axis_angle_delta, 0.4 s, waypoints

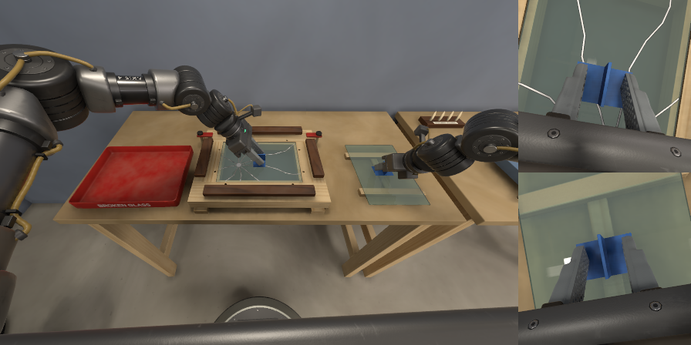R 535 -438 37, 56 -3 -83, -5 -100 0, 36. L 572 -24 70, -3 -58 -82, -100 5 0, 36. Base. Head -2 50. Camera 128 -4 520, 64 -3 -77, -4 -100 0

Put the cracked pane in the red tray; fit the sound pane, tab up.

right position: -0.1 0.0 0.1; rotation: 0.74 -0.67 -0.06 0.1; gripper: 0.0
left position: -0.1 0.1 0.0; rotation: 0.08 -0.15 0.99 0.1; gripper: 0.0
base: 0.0 0.0 0.0
head: 0.1 0.0
